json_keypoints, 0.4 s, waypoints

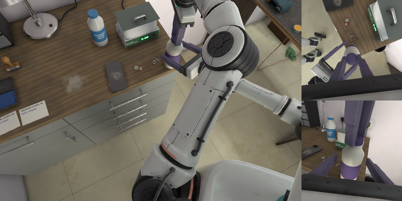R 583 326 89, 47 81 -35, 86 -50 0, 104. L 581 324 171, 0 0 -100, 88 48 -1, 40. Camera 50 269 765, 38 10 -92, 32 -95 3
{"right": {"points": [526.5, 228.5, 130.8, 529.7, 357.0, 89.2, 636.9, 294.5, 89.4]}, "left": {"points": [582.0, 324.6, 291.2, 607.6, 338.5, 171.0, 555.4, 309.7, 171.4]}}

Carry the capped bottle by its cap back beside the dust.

{"right": {"points": [518.7, 215.1, 133.1, 521.6, 343.6, 91.4, 629.0, 281.3, 91.6]}, "left": {"points": [582.3, 324.9, 291.7, 604.1, 336.7, 171.7, 560.6, 312.5, 171.8]}}
